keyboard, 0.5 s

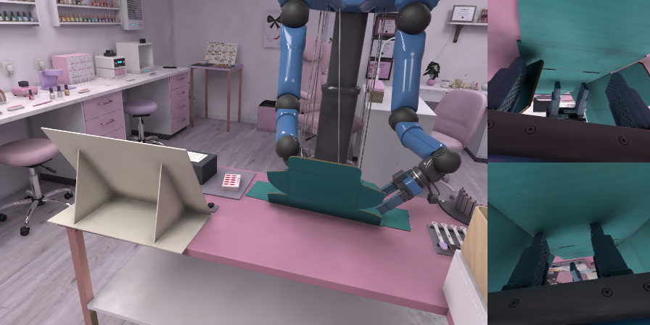R 294 525 947, 64 73 -23, 34 0 94, 49. L 446 513 934, -71 70 8, -24 -13 -96, 94. Base. Camera 546, 1 39 92, 100 -4 0

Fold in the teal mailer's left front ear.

L> a53 f5 w7 i6 e7 l3
